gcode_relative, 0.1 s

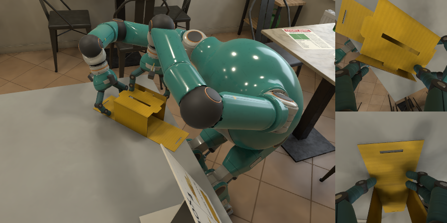R 493 -118 14, -21 27 -94, -86 -50 4, 60, tips 0 -39 138, 12 38 139, -12 38 139. L 393 -58 99, 11 -7 -99, 80 -58 13, 100, tips 0 59 146, 12 -58 147, -12 -58 147. Base. Camera 699 589 639, -39 -65 -66, -89 46 8

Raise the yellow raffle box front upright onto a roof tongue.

T1 G91 G1 X0.0 Y0.0 Z0.0 A0.0 B0.0 C0.0 S59.6
T2 G91 G1 X0.3 Y0.4 Z-0.1 A-0.2 B0.1 C-0.8 S100.7
T2 M100 (thumb) 0.0 -0.4 -1.0
